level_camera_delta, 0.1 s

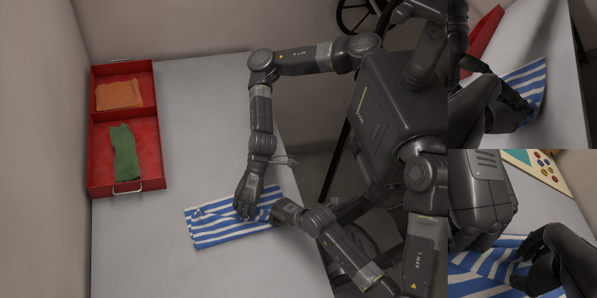R 93 1194 696, -1 100 -4, -34 -4 -94, 29, tips 15 25 125, 21 68 125, 4 69 125, -12 69 121, -28 71 109. L 191 1213 670, -8 99 10, 61 12 -78, 0, tips 14 -52 121, 23 -55 127, 2 -52 127, -13 -47 121, -28 -49 109. Base. Camera 1234, 0 79 62, 100 0 0

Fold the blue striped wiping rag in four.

R502513500499499500499t500500500i500501500m500500500r500500500l500500500 L500500500500500500500t506470480i495529486m503514492l500500500 B500500500
